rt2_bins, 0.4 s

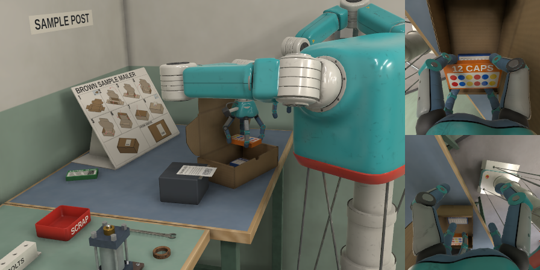R 355 -109 154, 1 1 -100, -79 61 0, 101, tips 0 -57 123, 58 0 123, 0 57 123, -57 0 123. L 396 77 104, 0 1 -100, 62 79 1, 78, tips 0 47 123, 43 0 123, 0 -45 123, -42 0 123. Base. Camera -566 1063 554, 73 -62 -30, -66 -75 -4

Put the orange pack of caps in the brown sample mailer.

0 128 128 128 128 128 128 49 128 128 128 128 128 128 128 128 128 128 128 128 131 115 77 128 128 129 126 128 128 128 128 128 128 128 128 128 128 128 128 128 128 128
